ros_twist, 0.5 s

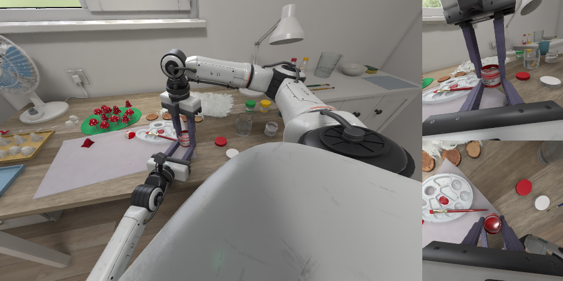R 437 -381 81, 0 0 -100, -100 -4 0, 50. L 436 -379 49, 31 -94 -17, -95 -32 0, 51. Camera 116 -69 466, 40 -61 -68, -83 -55 0

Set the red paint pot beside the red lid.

right_twist: {linear: {x: 0.000, y: 0.000, z: 0.000}, angular: {x: 0.00, y: 0.00, z: 0.00}}
right_gripper: {position: 0.040}
left_twist: {linear: {x: 0.000, y: 0.000, z: 0.000}, angular: {x: 0.00, y: 0.00, z: 0.00}}
left_gripper: {position: 0.082}
